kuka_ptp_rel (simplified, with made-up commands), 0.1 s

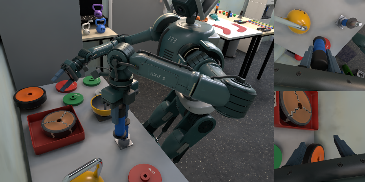R joints 59 31 -66 86 -122 31 -84, 635 -32 932, 63 63 -45, 32 32 89, 73. L joints 143 75 -128 109 106 -100 160, 380 393 1063, 0 0 -100, -76 -64 0, 32. Torso joints 372. Base. Camera 441 909 1507, -17 -82 -55, -98 17 6

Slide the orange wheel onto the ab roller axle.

R: PTP_REL {A1 -1.88, A2 2.43, A3 1.43, A4 0.41, A5 -0.53, A6 -3.00, A7 0.39}
R: GRIP(66.5)
L: GRIP(0.0)
